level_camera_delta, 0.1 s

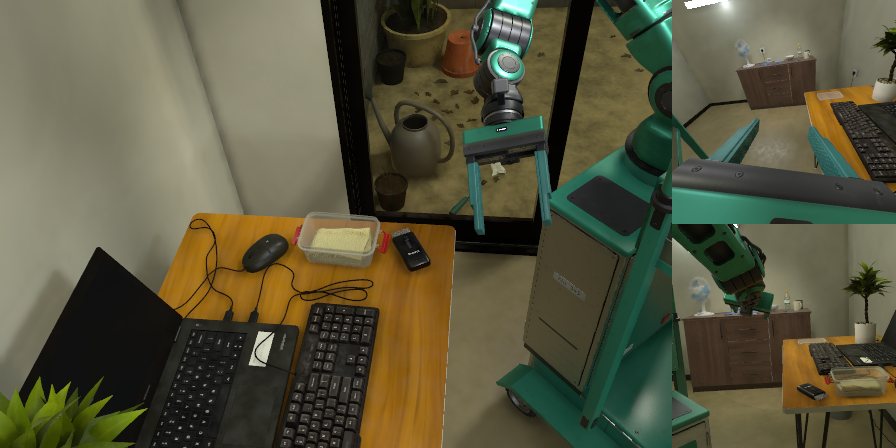R 193 734 669, -6 34 -94, -95 28 17, 90. Camera 977, -8 73 68, 99 11 0

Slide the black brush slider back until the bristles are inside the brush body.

R475519526513515496500
